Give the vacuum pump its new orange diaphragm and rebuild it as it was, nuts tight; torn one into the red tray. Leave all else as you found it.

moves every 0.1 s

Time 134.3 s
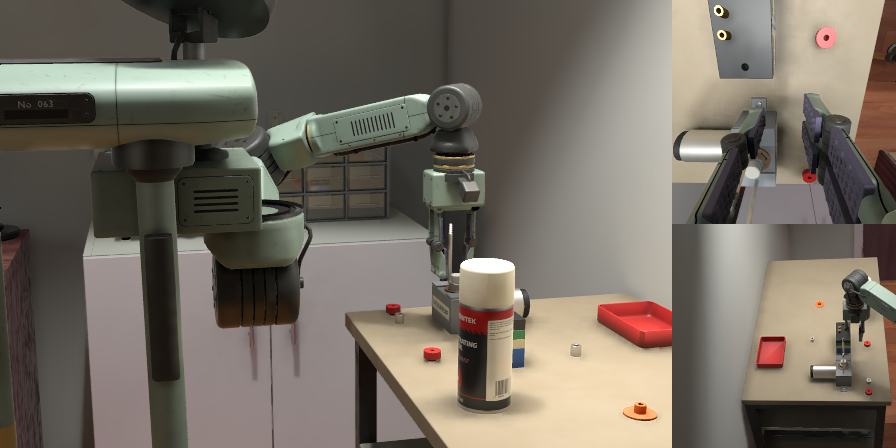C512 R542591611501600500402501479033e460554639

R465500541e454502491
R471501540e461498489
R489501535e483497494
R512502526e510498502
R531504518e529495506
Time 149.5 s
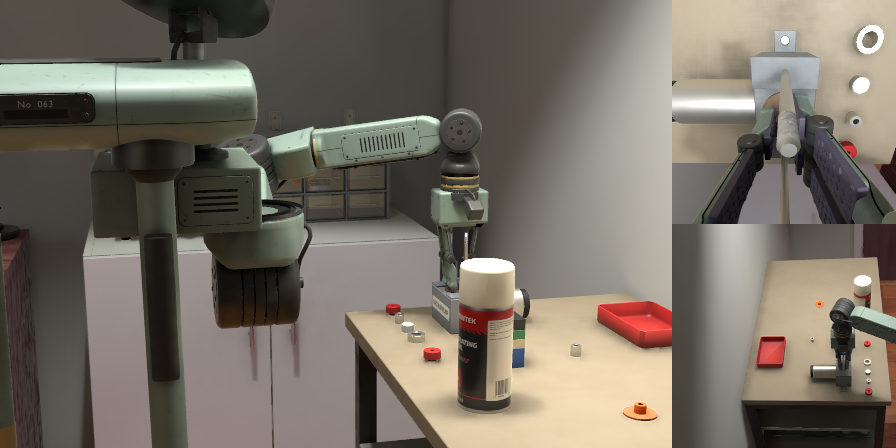C512 R549602634500600500402500478014e461557640

R500488500
R500485500
R500483500
R503483500
R515488503
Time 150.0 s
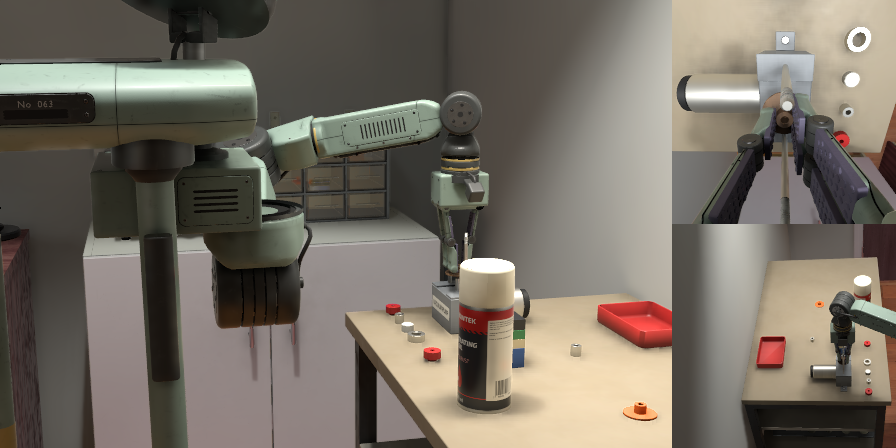C512 R550594634500600500402500478014e462554639

R529494506
R541498506
R549499503
R552500496
R551501489
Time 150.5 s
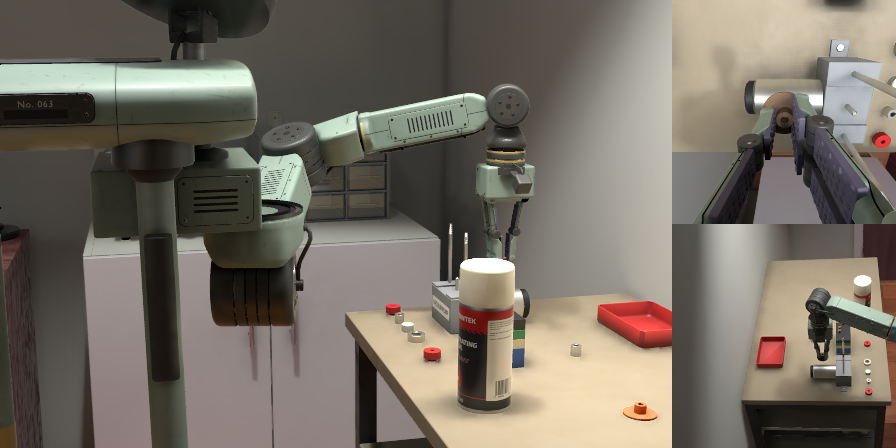C512 R571593635499600499402499478014e484552639

R550501485
R550501484
R551503484
R550504485
R550506484
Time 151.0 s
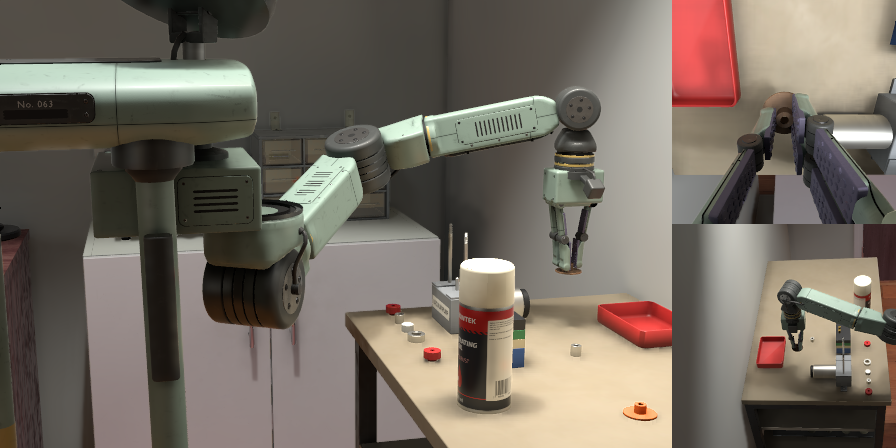C512 R597594628499600499402499478014e510553630

R549508485
R546510485
R542513487
R534515489
R528517491
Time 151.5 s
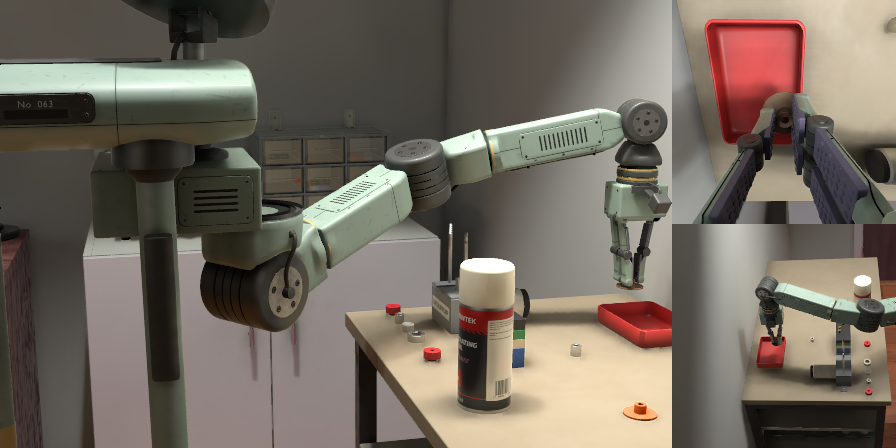C512 R620599621499600499402499478014e532558616

R519518495
R512517497
R506513499
R502509499
hold
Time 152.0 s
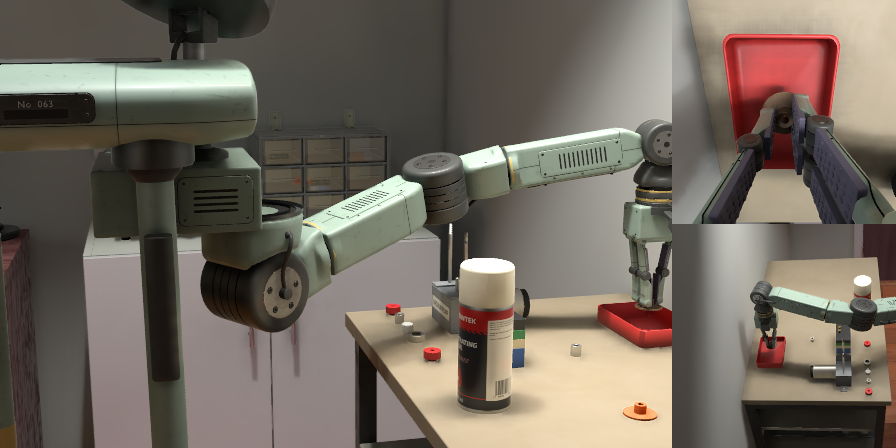C512 R626607619500600500402500478014e537562613

hold
hold
R500504501
R500509501
R500515500
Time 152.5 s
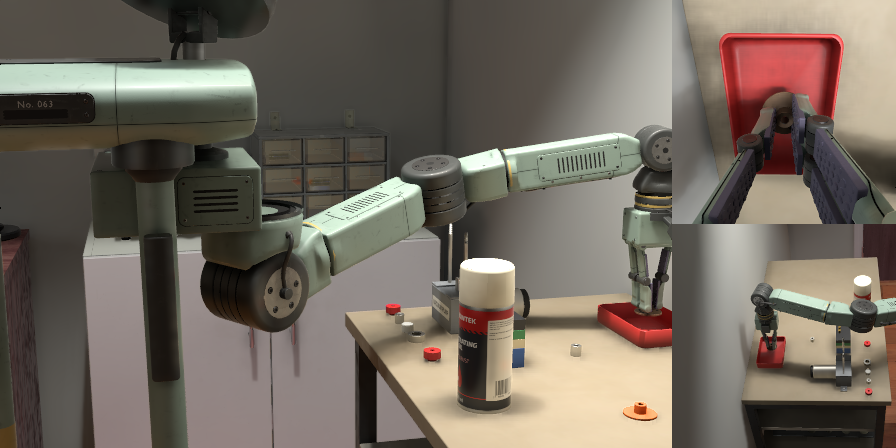C512 R626608619500600500402500478014e537563613

R500518500
R500518500
R500515500
R500510499
R500507500
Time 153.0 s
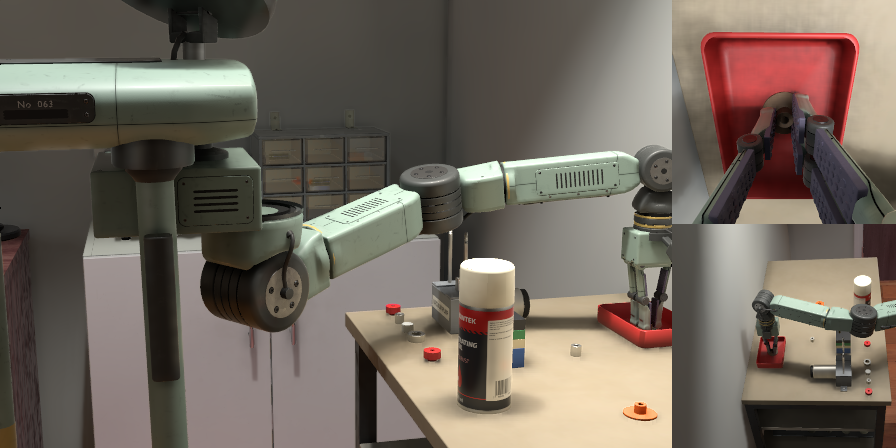C512 R626617619500600500402500478014e536566615

hold
hold
R500502500500500500514
hold
hold
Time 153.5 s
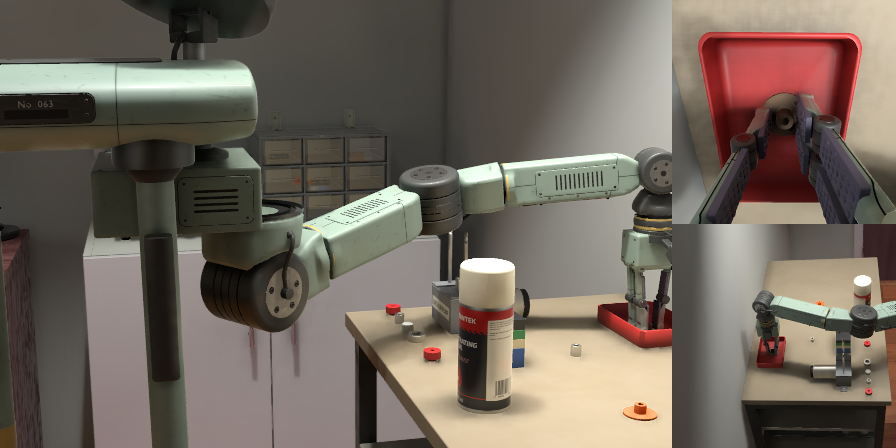C512 R626617619500600500402500478026e536567616

hold
hold
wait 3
R500495500
R500488500
R500476499
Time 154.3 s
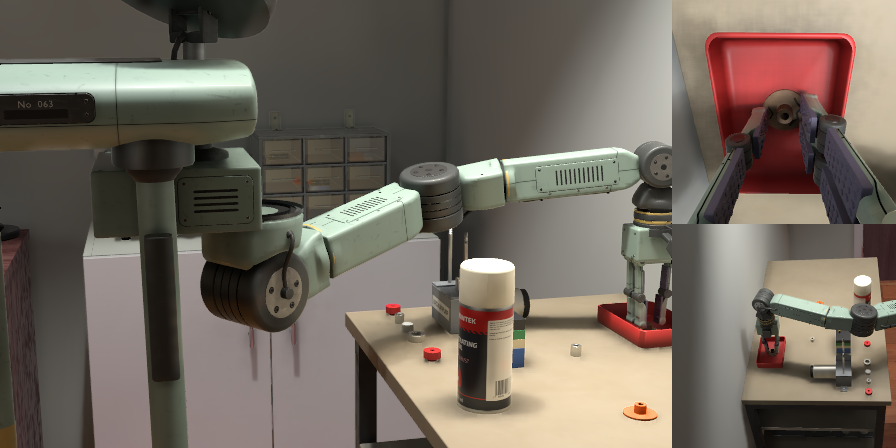C512 R626614619500600500402500478028e536566615

R498469494
R493472479
R487481464
R483491455
R482497452
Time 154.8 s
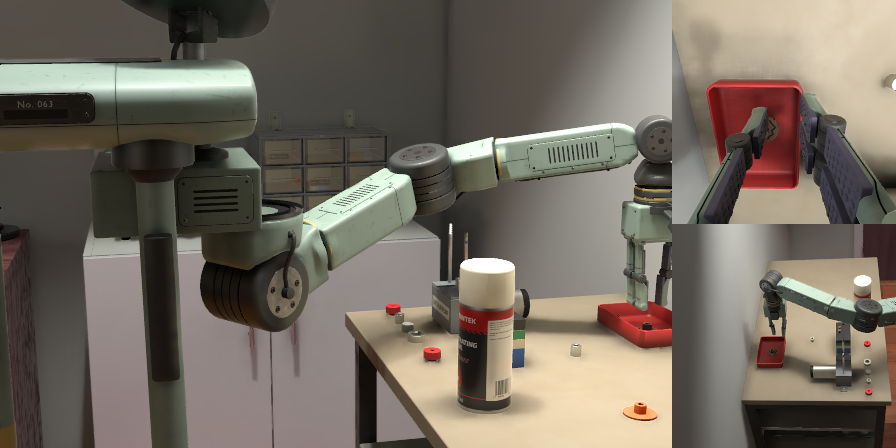C512 R620603603501600500402501479028e533559616

R482500451
R482500451
R481500449
R481501449
R482501450
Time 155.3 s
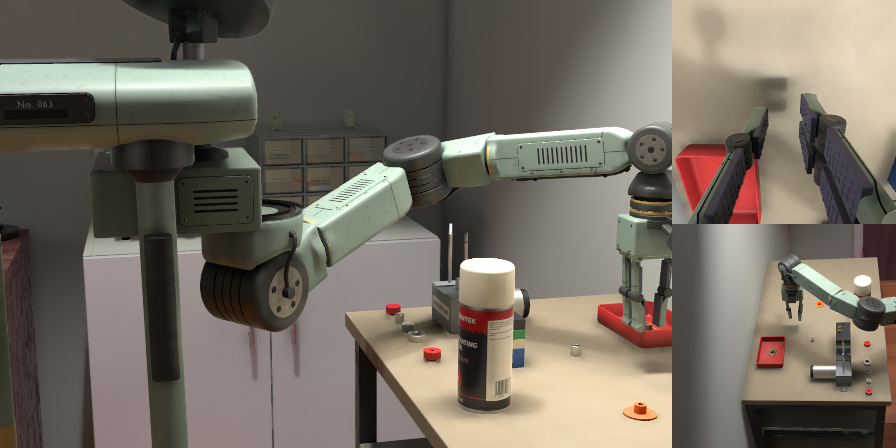C512 R611603577501600501402501478028e530556617

R482500451
R482500451
R482500451
R483501454
R485502457e508493486
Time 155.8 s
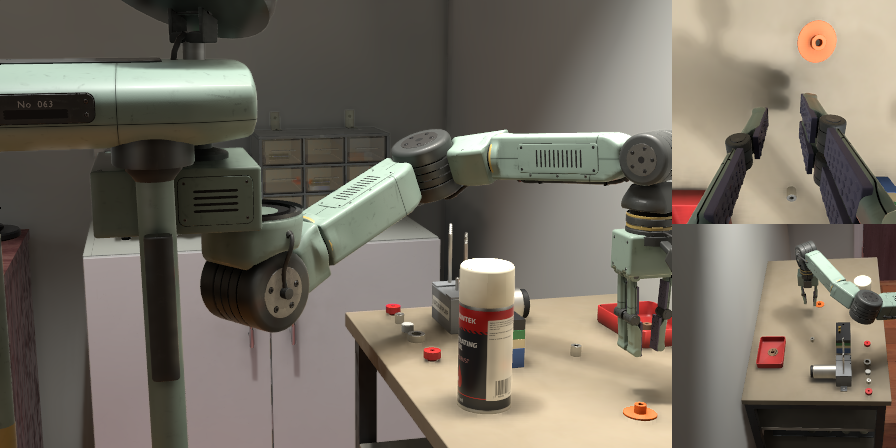C512 R603604554500600500402500478028e534553612

R487504464
R489504469
R491506476
R494507483
R496508488
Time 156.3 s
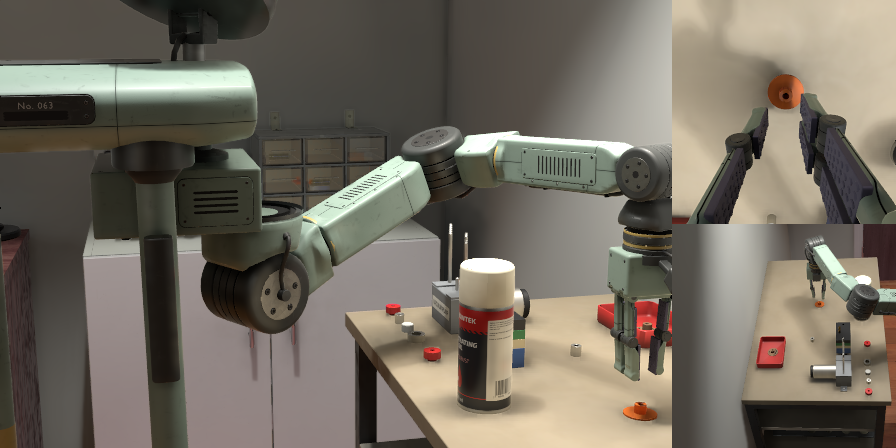C512 R597607538500600500402500479028e538551607

R498506494
hold
R500501500
hold
hold
R501506500
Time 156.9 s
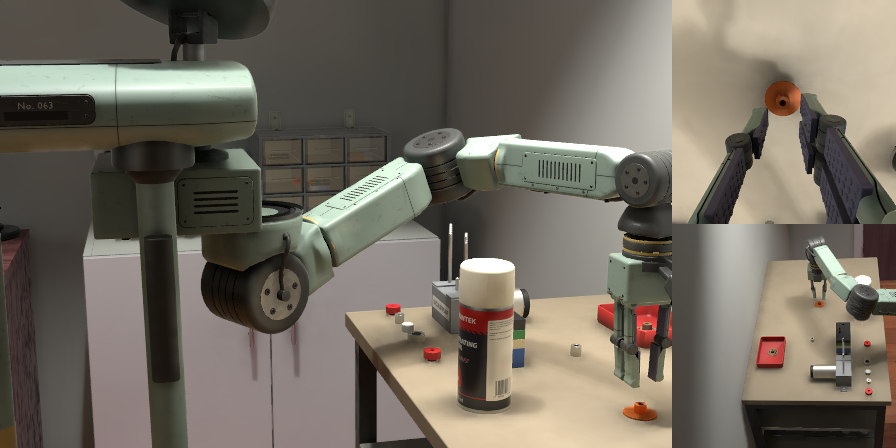C512 R597608537500600500402500478028e538552606

R501513500
R501519500
R501521500
R501518500
R500512500
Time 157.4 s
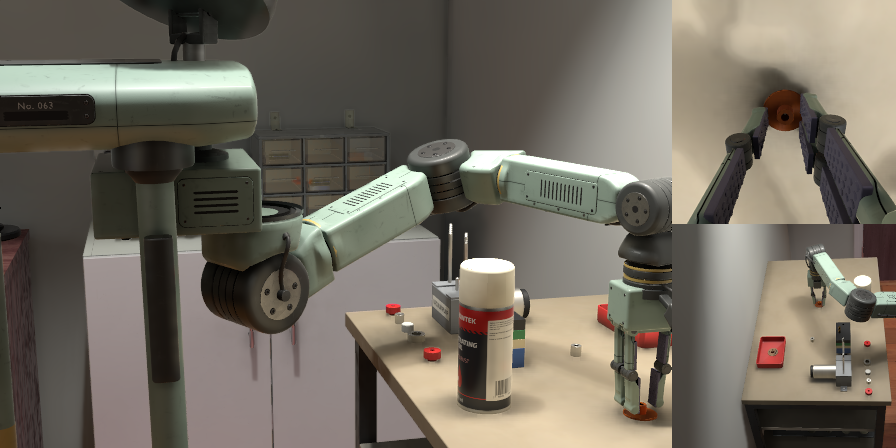C512 R597617538500600500402500478028e539556607

R500505500
R500502500
hold
R500500500500500500483
hold
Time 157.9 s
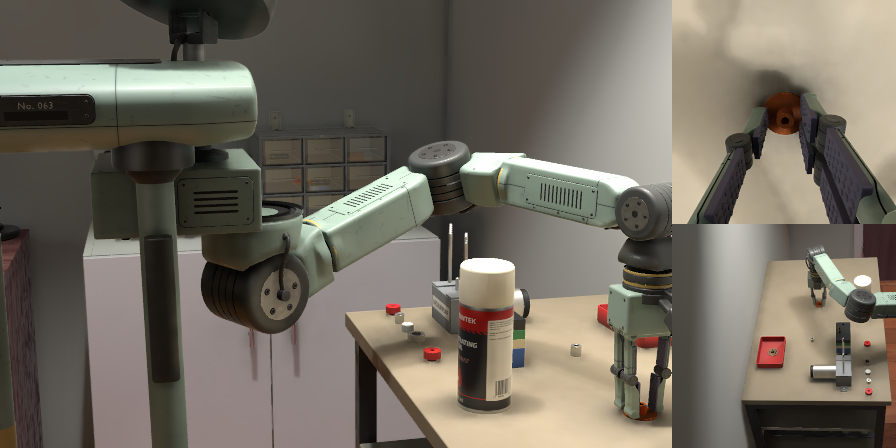C512 R597618537500600500402500478027e540557607

hold
hold
hold
hold
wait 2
R500494500
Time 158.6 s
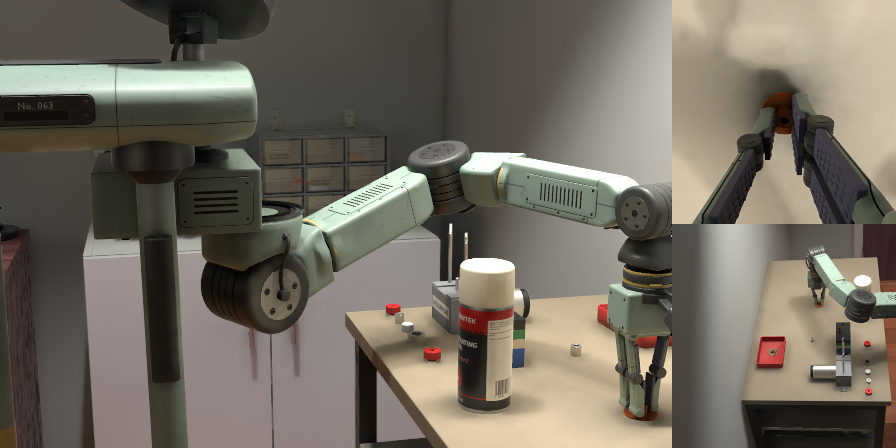C512 R597618538500600500402500478014e540557607

R499487501
R498476505
R497468510
R494462521
R491463530
